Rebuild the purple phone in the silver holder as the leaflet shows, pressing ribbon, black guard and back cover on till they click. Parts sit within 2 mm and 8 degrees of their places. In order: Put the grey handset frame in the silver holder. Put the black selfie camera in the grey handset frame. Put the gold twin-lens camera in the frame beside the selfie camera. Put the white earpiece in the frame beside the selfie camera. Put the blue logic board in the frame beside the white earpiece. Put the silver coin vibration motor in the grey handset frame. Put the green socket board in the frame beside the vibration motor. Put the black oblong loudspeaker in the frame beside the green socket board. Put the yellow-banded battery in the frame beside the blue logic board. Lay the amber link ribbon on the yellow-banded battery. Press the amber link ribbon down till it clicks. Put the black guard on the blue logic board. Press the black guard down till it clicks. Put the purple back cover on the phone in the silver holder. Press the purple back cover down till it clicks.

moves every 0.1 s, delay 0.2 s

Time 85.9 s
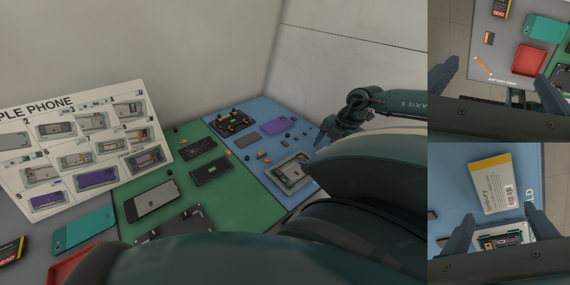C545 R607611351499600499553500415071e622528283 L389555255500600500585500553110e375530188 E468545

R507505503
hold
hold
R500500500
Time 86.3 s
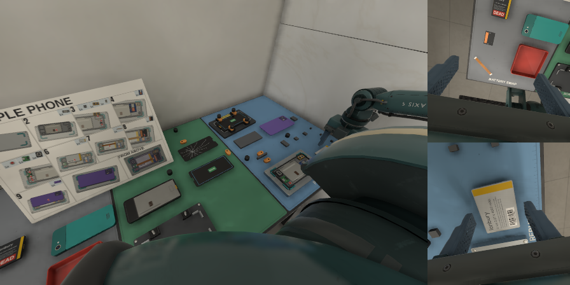C545 R612613354500600500553500415071e622529286 L389555255500600500585500553110e375530188 E468545

R500501500
R499505500
R498509501500499500500
R499509501
R500507500
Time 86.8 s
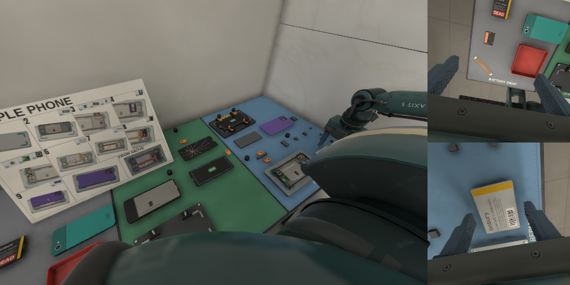C545 R612614354500600500553500415071e621529286 L389555255500600500585500553110e375530189 E468545

hold
hold
hold
R500500500500500500482
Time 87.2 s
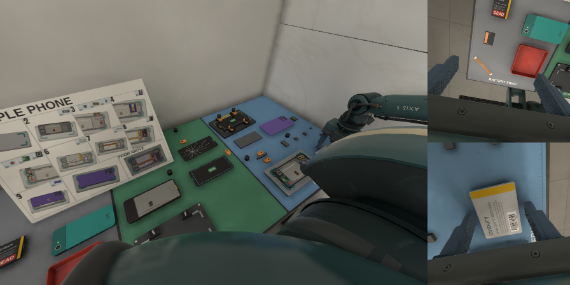C545 R612617354500600500554500416071e621529287 L389555255500600500585500553110e375530189 E468545

hold
hold
hold
hold
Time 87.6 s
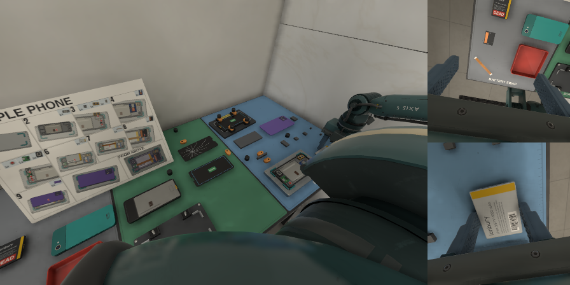C545 R612617354500600500554500416058e621529287 L389555255500600500585500553110e375530189 E468545

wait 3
R498490499
R493481497
R479483490
R464490482e502495489
R455495477e502498490
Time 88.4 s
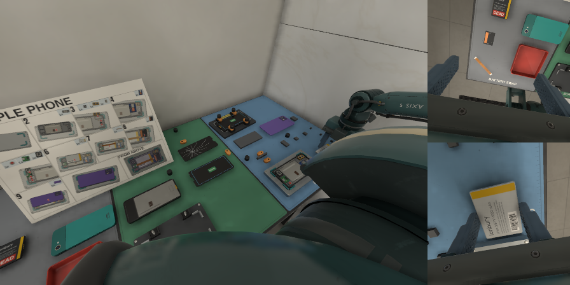C545 R611613353500600500554500416057e621528286 L389555255500600500585500553110e375530188 E468545

R451498475500501500500e501500495
R451499475
R453500476
R459502480
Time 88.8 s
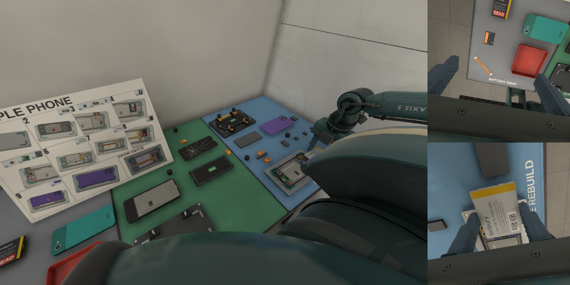C545 R591611343501600500553500415057e622526282 L389555255500600500585500553110e375529189 E468545

R467503484
R477505488
R485506493
R493504497
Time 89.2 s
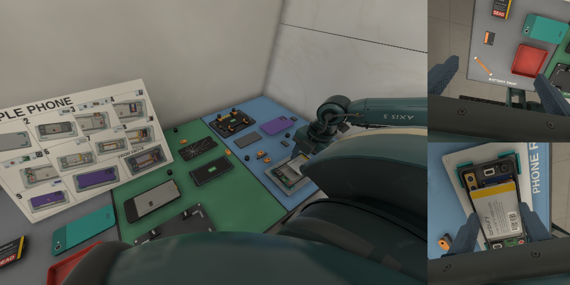C545 R576611336500600500553500415057e622527285 L389555255500600500585500553110e375530188 E468545

hold
hold
R500502500
R500504500
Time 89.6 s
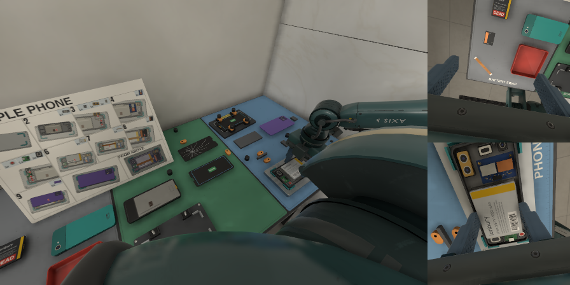C545 R572613334500600500553500415057e621527287 L389555255500600500585500553110e375530188 E468545

R500504500
R500503500
R500502500
hold
